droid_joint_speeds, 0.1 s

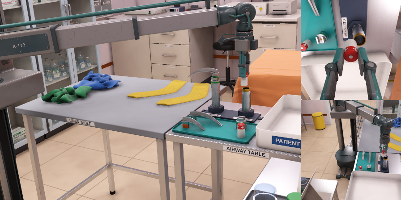R joints -34 93 274 274 0 -94 34, 885 561 193, 0 0 -100, 0 100 0, 25. Torso joints 689. Base. Camera 1406 -881 608, -53 79 -32, 84 53 -7

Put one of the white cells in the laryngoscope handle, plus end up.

[-0.03, -0.03, 0.009, 0.009, 0.00, 0.03, 0.03, 0.85, 0.000, 0.000, 0.000, 0.00]
